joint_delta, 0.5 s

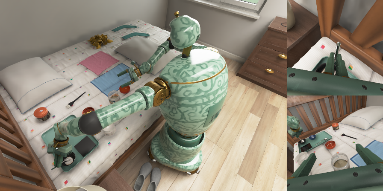R joints 105 6 -108 105 9 -37 -80, 502 213 211, 35 88 -32, 93 -37 0, 110. L joints 10 99 -37 78 89 -76 -33, 291 787 90, -36 57 -74, 85 53 0, 7. Torso joints 126. Base. Camera -158 587 923, 48 -44 -76, -65 -76 2

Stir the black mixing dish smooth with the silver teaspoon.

L477504505545435446593493
